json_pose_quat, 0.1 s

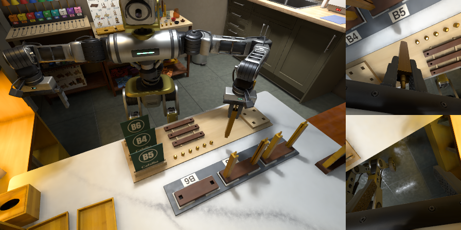R 250 -400 1032, 0 0 -100, 0 -100 0, 110. L 373 328 980, 0 0 -100, -38 -93 0, 19. Base. Camera 854 4 1512, -70 10 -71, 16 99 -1
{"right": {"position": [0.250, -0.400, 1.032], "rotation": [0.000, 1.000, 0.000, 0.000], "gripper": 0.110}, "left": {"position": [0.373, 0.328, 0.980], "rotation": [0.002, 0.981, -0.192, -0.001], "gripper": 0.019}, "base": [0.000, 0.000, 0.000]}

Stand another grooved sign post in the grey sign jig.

{"right": {"position": [0.249, -0.400, 1.032]}, "left": {"position": [0.415, 0.299, 0.974], "rotation": [0.000, 0.994, -0.112, 0.004], "gripper": 0.001}}
